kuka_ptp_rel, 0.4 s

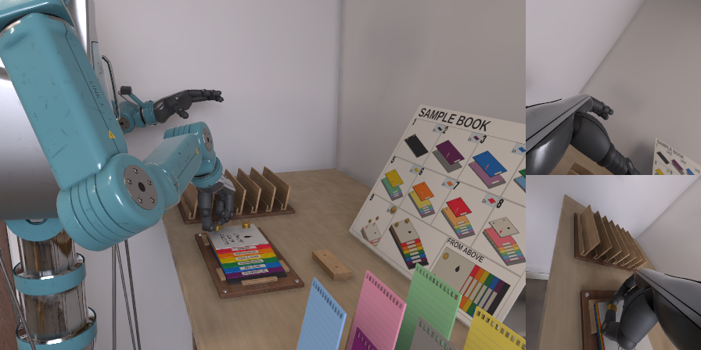R joints 20 29 -61 118 16 -64 22, 319 -30 29, 0 0 -100, 69 72 0, 4, tips 17 33 107, 18 59 108, 7 45 63. L joints -43 43 12 121 18 26 93, 347 293 241, 54 -84 -6, -80 -49 -34, 96, tips 15 12 123, 21 -106 124, 4 -106 125. Torso joints 417. Base. Camera 151 -943 384, 27 93 -25, 96 -28 -1

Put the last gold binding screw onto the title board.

R: PTP_REL {A1 -8.11, A2 -7.92, A3 3.24, A4 0.46, A5 -19.32, A6 -11.28, A7 16.81}
R: GRIP(0.1)
L: PTP_REL {A1 -0.01, A2 -0.06, A3 -0.02, A4 0.12, A5 -0.03, A6 -0.10, A7 -0.07}
